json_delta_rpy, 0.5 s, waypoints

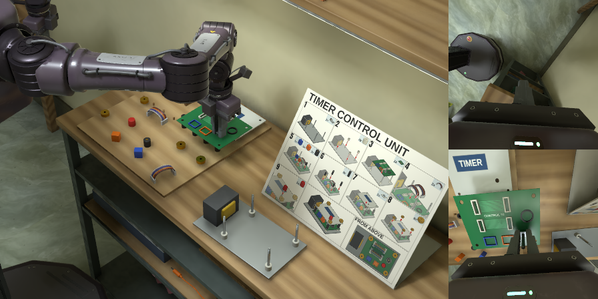R 473 -378 126, 0 0 -100, -14 -99 0, 12. L 454 251 137, 0 -1 -100, 96 29 0, 0. Base. Camera -636 -1239 1307, 59 45 -66, 61 -80 0

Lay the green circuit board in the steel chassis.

{"right": {"position": {"x": -103.1, "y": -156.2, "z": 0.0}, "rotation": {"roll": -0.2, "pitch": -0.2, "yaw": 1.0}, "grip": 0.00}, "left": {"position": {"x": -0.1, "y": -0.2, "z": 0.1}}}
